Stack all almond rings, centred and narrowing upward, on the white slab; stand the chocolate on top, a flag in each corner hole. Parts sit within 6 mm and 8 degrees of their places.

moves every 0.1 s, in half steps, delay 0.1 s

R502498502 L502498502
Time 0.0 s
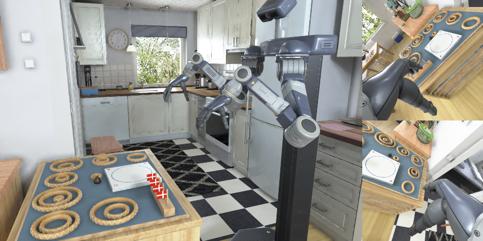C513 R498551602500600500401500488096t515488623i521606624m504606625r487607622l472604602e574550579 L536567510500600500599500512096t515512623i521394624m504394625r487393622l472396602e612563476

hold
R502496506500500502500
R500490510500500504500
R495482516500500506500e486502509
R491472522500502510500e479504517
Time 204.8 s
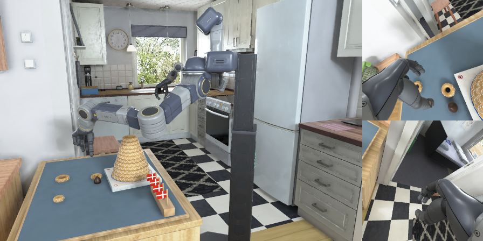C513 R472563697499600500400499508023t515528624i524566625m506565625r490540566l478539560e571540699 L396601530501600500562500421070t515496625i524411626m506411625r490460566l478461559e480552470

L416564493500484502500e450514552
L416564493500482502500e448514560
L422560493500484502500
L432554493500486502500
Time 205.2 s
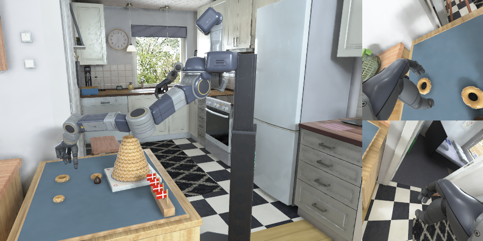C513 R472563697499600500400499508023t515528624i524566625m506565625r490540566l478539560e571540699 L380613529501600500570500429070t515496625i524411626m506411625r490460566l478461559e468555482

L452540496500490502500
L472524497498494502500
L488510496
hold
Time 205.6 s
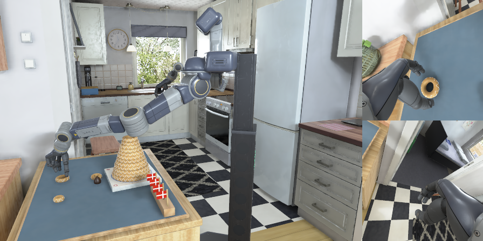C513 R472563697499600500400499508023t515528624i524566625m506565625r490540566l478539560e571540699 L368623528500600500576499435070t515496625i524411626m506411625r490460566l478461559e460556494

hold
hold
L502508500
L502514500502498500500
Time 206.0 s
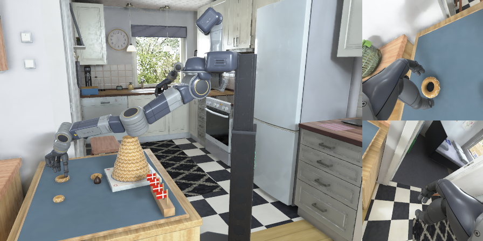C513 R472563697499600500400499508023t515528624i524566625m506565625r490540566l478539560e571540699 L368623528500600500576500435070t515496625i524411626m506411625r490460566l478461559e460556494

L502518502
L504522500
L504520500
L502514500
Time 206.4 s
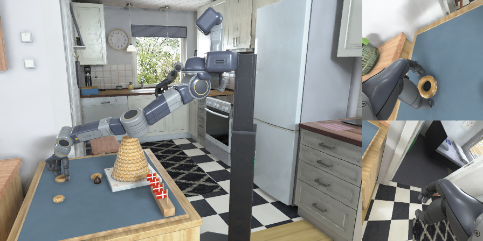C513 R472563697499600500400499508023t515528624i524566625m506565625r490540566l478539560e571540699 L368628528500600500576500435070t515496625i524411626m506411625r490460566l478461559e460558496

L502506500
hold
hold
Lt500496500i500504500m500505500
hold
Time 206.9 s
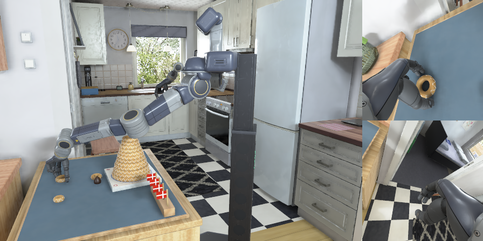C513 R472563697499600500400499508023t515528624i524566625m506565625r490540566l478539560e571540699 L368629528500600500576500435070t515496625i524411626m506411625r490460566l478461559e460559497

Lt500496500i500504500m500505500
Lt500496500i500504500m500505500
Lt500496500i500505500m500505500
Lt500496500i500505500m500505500
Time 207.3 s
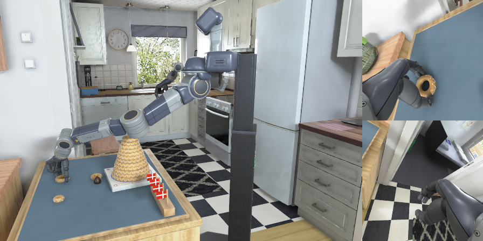C513 R472563697499600500400499508023t515528624i524566625m506565625r490540566l478539560e571540699 L368629528500600500576500435058t515491625i524417626m506418625r490460566l478461559e460559497

Lt500496500i500505500m500505500
Lt500501500i500505500m500499500
Lt500499500i500501500m500501500
Lt500494500i500501500m500503500
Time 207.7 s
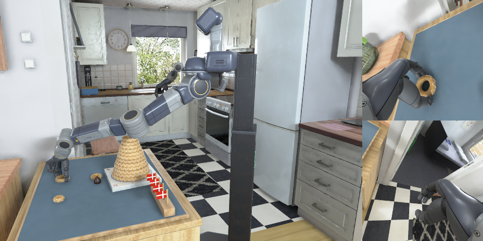C513 R472563697499600500400499508023t515528624i524566625m506565625r490540566l478539560e571540699 L368629528500600500576500435054t515490625i524421626m506421625r490460566l478461559e460559497

Lt501487499i499503499m500506499r500500497l501500497
Lt501485498i499506499m500506498
L502494498m500506498r500500497
L502482498i500508499m500508498r500500497l501500498
L512464500500504502500t500487499l500500498
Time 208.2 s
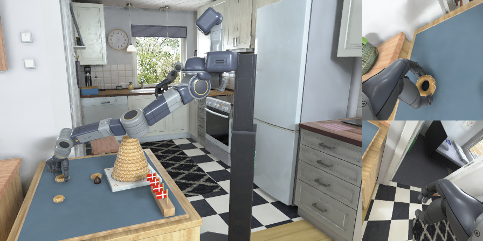C513 R472563697499600500400499508023t515528624i524566625m506565625r490540566l478539560e571540699 L368628528500600500576500435052t516488624i524421625m506421625r490460563l479461556e460559497

L528446503500508500500r500500497l500500498e518482457
L548434502500512500500t500486499r500500497l500500498e528478441
L566430503500518500500e539482435
L578434505500522500500i499506500m500507499r500499498l500499498e542488442
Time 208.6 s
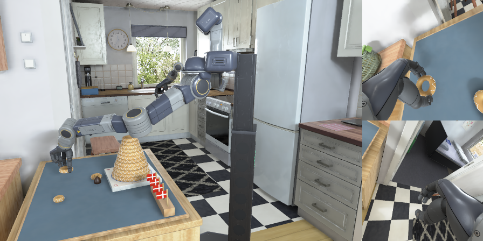C513 R472563697499600500400499508023t515528624i524566625m506565625r490540566l478539560e571540699 L373618529499600500572501431052t515489624i524422625m506422625r490460559l479461554e464556487

L580434505502524498500e540486450
L578434507502524498500e538484455
L578434507500522498500t501486499r499499498l500499499e536484461
L580434505500522498500e535480463
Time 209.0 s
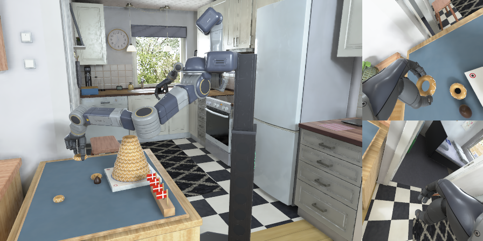C513 R472563697499600500400499508023t515528624i524566625m506565625r490540566l478539560e571540699 L392602530499600500558501419052t515488624i524422626m506421625r491459558l479460552e474553475

L580436505500524500500
L580436507500524500500r500498499l500499499
L580436507502524498500
L580436505502524498500e527476477
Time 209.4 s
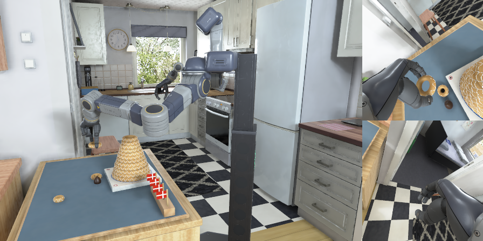C513 R472563697499600500400499508023t515528624i524566625m506565625r490540566l478539560e571540699 L410588531499600500543500410052t515488624i524422626m506421625r490457556l478458551e482549467

L582436505500524498500
L584444507500524498500
L588462507502526498500
L588482505502526500500e539504485
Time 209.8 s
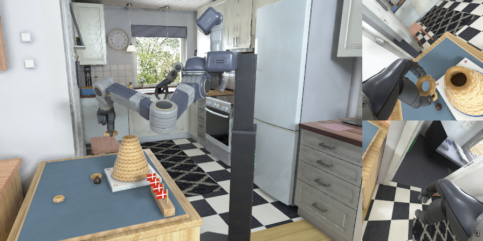C513 R472563697499600500400499508023t515528624i524566625m506565625r490540566l478539560e570540699 L428576532500600500526500403052t515488624i524422626m506421625r490457556l478458551e490545462

L584504505500524500500e541510488
L566512505500520498500e530514493
L544510504502514498500e518512499
L522506503
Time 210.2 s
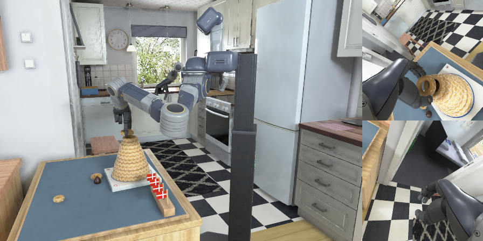C513 R472563697499600500400499508023t515528624i524566625m506565625r490540566l478539560e570540699 L444576533500600500510500400052t515488624i524422626m506421625r490457556l478458551e498547459

L510502500500502500500
hold
Lt502486499
hold
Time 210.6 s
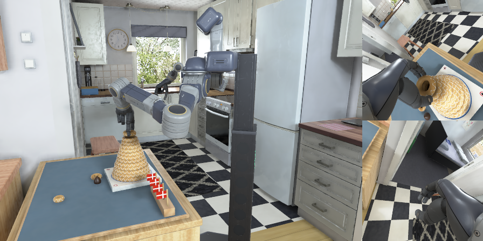C513 R472563697499600500400499508023t515528624i524566625m506565625r490540566l478539560e570540699 L446577534500600500508500400052t515488625i524422626m506421625r490457556l478458551e500548459

L502502500
L502508500
L502512498
L502510498
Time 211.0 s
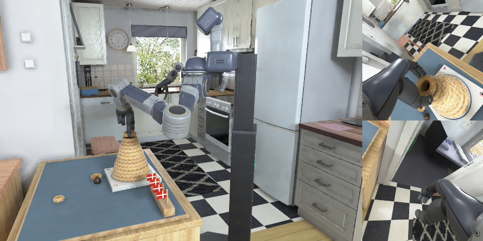C513 R472563697499600500400499508023t515528624i524566625m506565625r490540566l478539560e570540699 L446578534500600501508501400052t516488625i524422626m506422625r490457556l478458551e500549459

L500506498t500493499i499503499m500504499
Lt499500500i500501500m500501500
L502500500t500501500i500498500m500498500
Lt500502500i500497500m500497500
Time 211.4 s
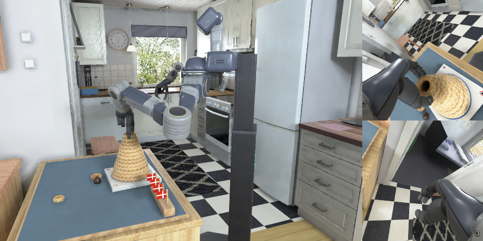C513 R472563697499600500400499508023t515528624i524566625m506565625r490540566l478539560e570540699 L446580533500600500508500400054t516490625i524421626m506421625r490457556l478458551e501550459

Lt500503500i500496500m500496500
Lt500507500i500491500m500492500r500501502l500501501
Lt500504500r500504504l501503503
Li500495500r500501505l500501504
